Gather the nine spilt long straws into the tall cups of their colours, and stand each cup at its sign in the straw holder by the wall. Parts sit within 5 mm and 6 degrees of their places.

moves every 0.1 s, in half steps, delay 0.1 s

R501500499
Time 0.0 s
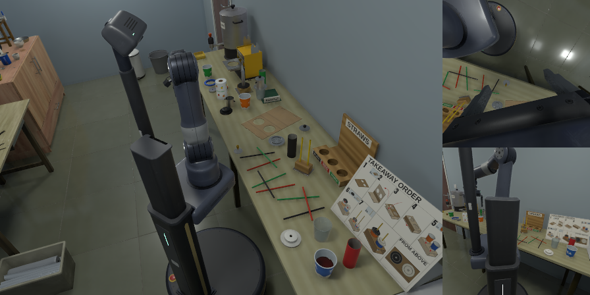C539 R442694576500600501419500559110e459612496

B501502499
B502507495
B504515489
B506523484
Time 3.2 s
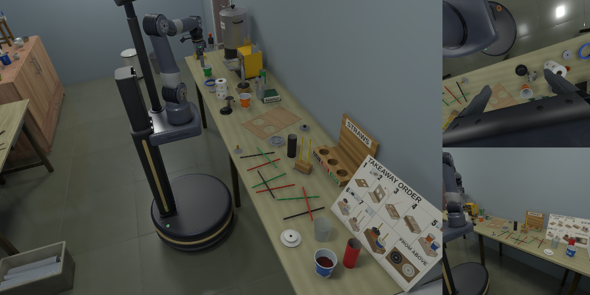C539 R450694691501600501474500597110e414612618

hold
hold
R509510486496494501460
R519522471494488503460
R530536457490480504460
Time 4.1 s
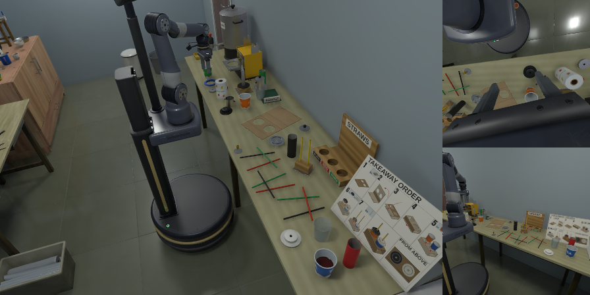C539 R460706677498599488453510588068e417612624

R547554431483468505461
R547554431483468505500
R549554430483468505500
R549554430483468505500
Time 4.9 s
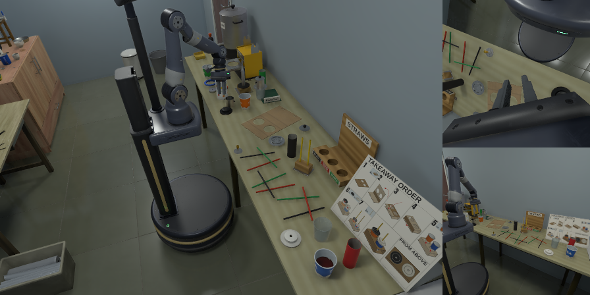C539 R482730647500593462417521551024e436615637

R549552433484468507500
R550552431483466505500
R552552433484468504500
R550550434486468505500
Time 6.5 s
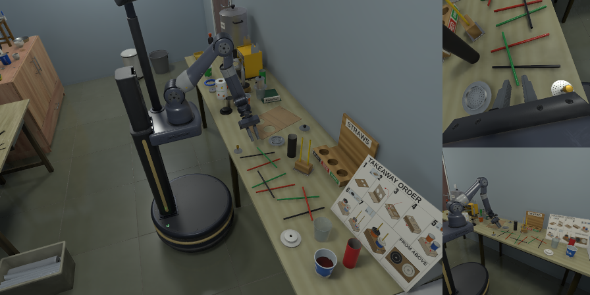C539 R524773592530573439410502457024e490649627

R504502496
hold
hold
R500498500
R500502500
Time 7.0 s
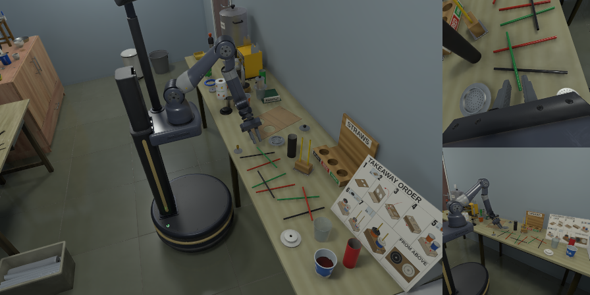C539 R526774591531573439411501455024e490649626

R501518496
R503536492
R503540492
R501534493499500499487
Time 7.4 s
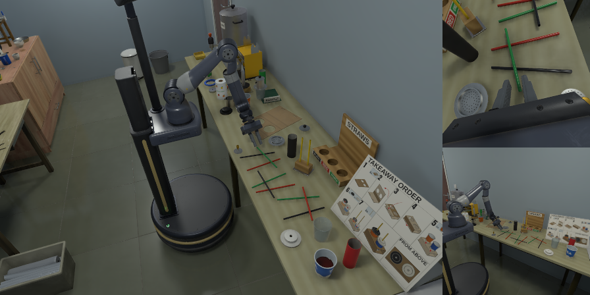C539 R526781590531573439411501455024e494655625

R500524494
R499514496
R500504497
hold
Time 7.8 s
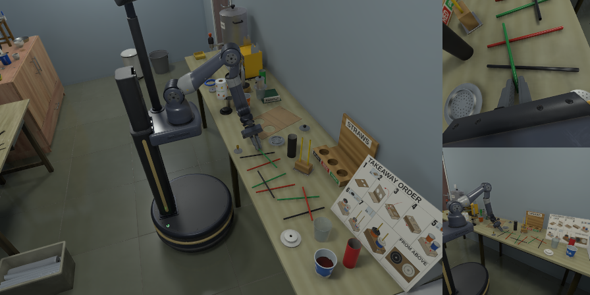C539 R527784589532572439411501455011e497659625

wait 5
R497498500
hold
hold
hold
R499500499500500500497
hold
hold
hold
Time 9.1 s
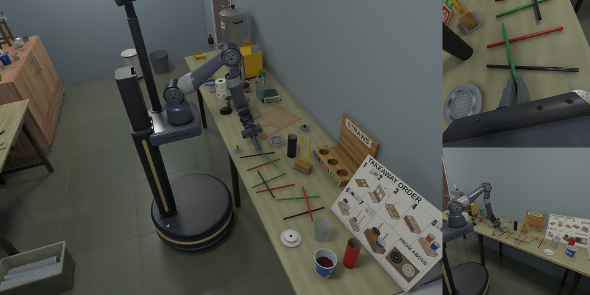C539 R527784589532572439411501455007e497659625

R500488500
R500468503
R503452520504502499500
R507446547509504497500
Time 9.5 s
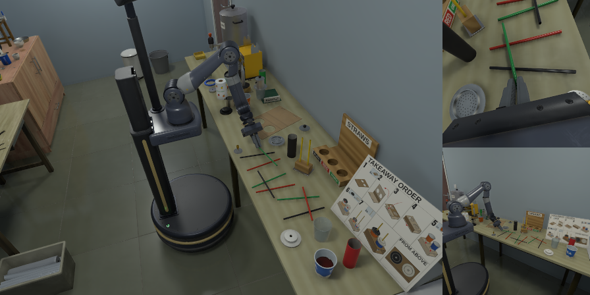C539 R527778591532573439411502455007e493653626

R513446571514506495500
R517452589517508495500
R520458598520508495500
R521462599523508495500
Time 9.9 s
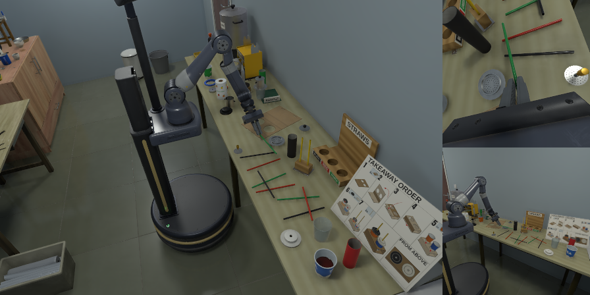C539 R530768610532579447409511461007e484642636

R520460601523510495500
R523460601524510496500
R523460601525508497500
R524460602525510497500
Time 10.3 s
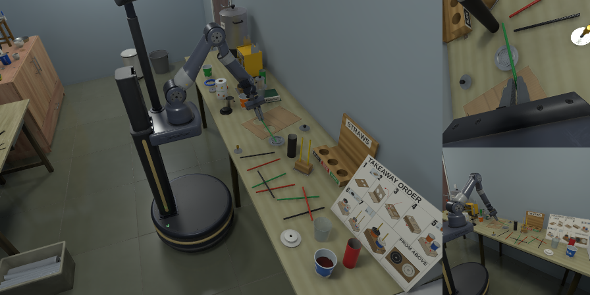C539 R535759633531586460407520470007e476636643

R523462601525510497500
R521462599525508497500
R523462601527508496500
R523462601525510497500
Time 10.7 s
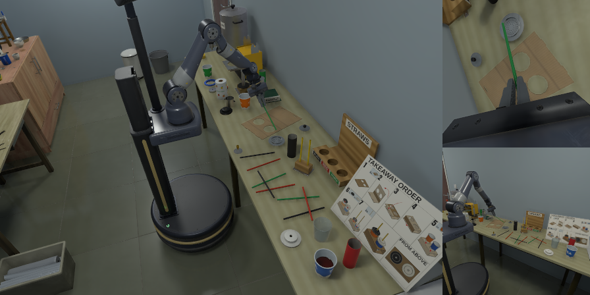C539 R540750656531592476405527481007e471634648

R523460601525510497500
R523460601528510498500
R523458604528510498500
R523460601527508499500
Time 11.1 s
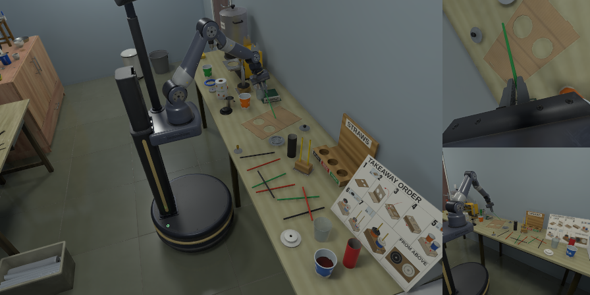C539 R545742678531595492405530494007e469634652

R523460604527508499500
R521460602527510499500
R521458602530510499500
R521458602530508499500
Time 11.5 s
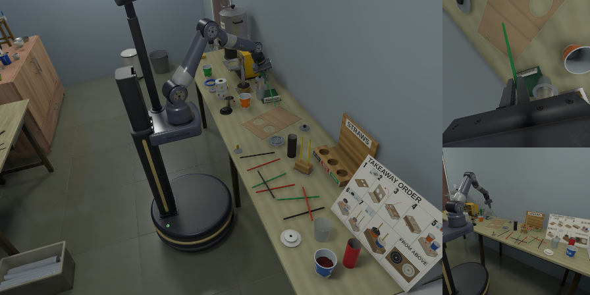C539 R550733702531594510405531507007e470636657

R521458602528508500500
R520458603528510500500
R514458601528510500500
R513456605531510500500
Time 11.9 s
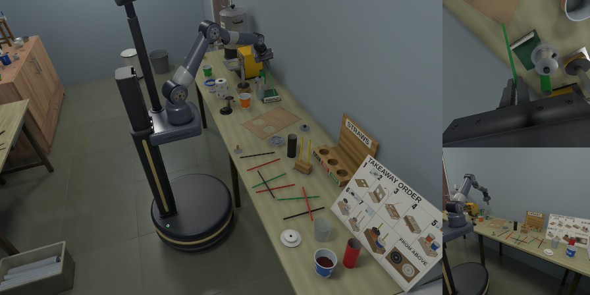C539 R554723725532591528406527520007e471641663

R509458603531510503500
R503458606531510503500
R496458605531512506500
R489458606531512509500
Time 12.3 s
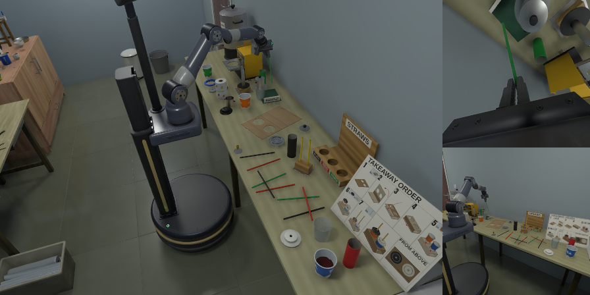C539 R555714749532583545407517533007e473648670

R483462597530510507500
R479466593527510507500
R481470578524508507500
R484478561520506506500
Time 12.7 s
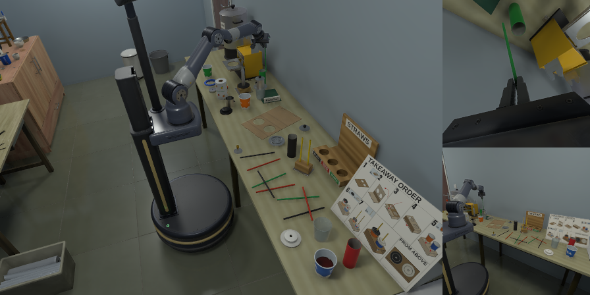C539 R551707770530575559409504542007e473654677

R488486537513504504500
R494492514
hold
R500496497501500499500
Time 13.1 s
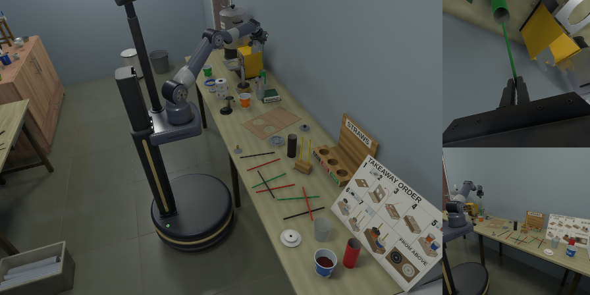C539 R550706775530572562410500544007e472656679

hold
R499498496
hold
hold
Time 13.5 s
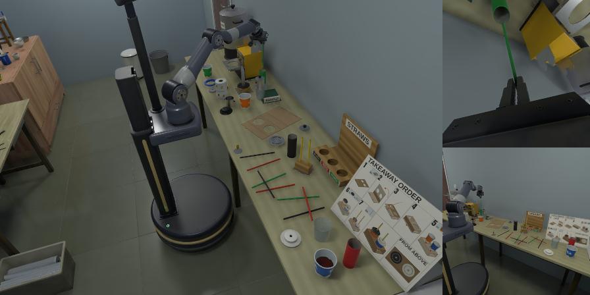C539 R550706775530572562410500544007e472656679

hold
hold
R499498496
hold
R499496496
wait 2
R499516496
R499536496501500501500
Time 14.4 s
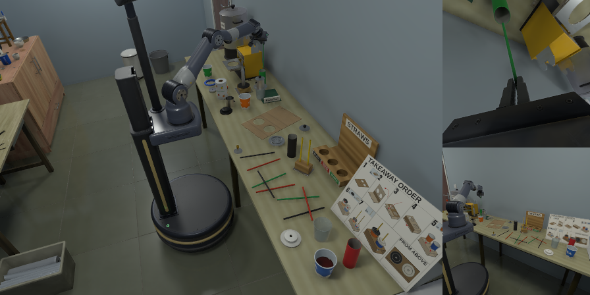C539 R550707775530572562410500544007e472656679

R500554497
R500564497
R497574497
R497578497
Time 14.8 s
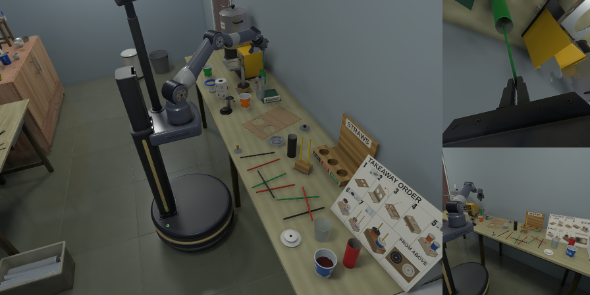C539 R550721775530572563410499544007e474660680

R499576499
R500570497
R499558496
R499546496
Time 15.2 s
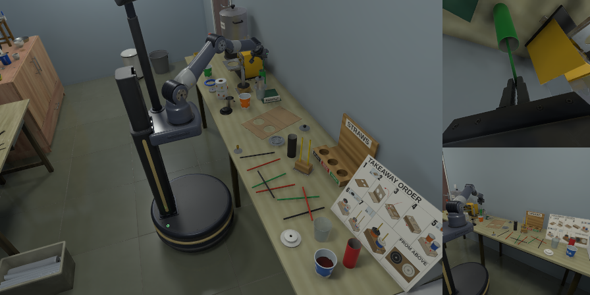C539 R550737775530572563410499544007e476666682

R499530499
R497518497
R497506497
hold
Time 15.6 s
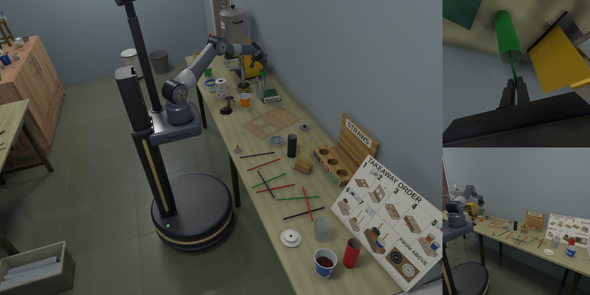C539 R550742775530572563410499544007e477668683

hold
R500498497500502500510
hold
hold
hold
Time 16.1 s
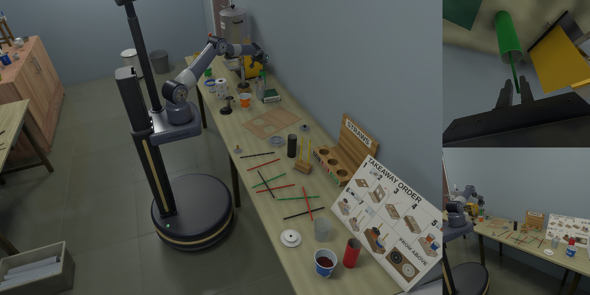C539 R550743775530572563410499544017e477668683

R496486493
R493468487
R492454469499500501500
R491452445497504503500
